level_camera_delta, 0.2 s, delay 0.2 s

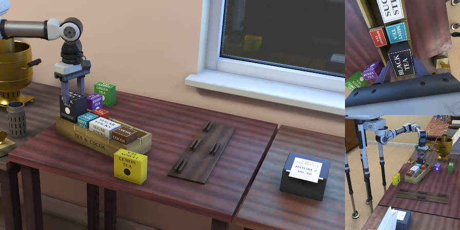R -293 615 1467, 0 100 -1, -59 -1 -81, 53. Base. Camera 750, 2 41 91, 100 -5 0

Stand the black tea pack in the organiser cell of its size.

R500538500500500500498
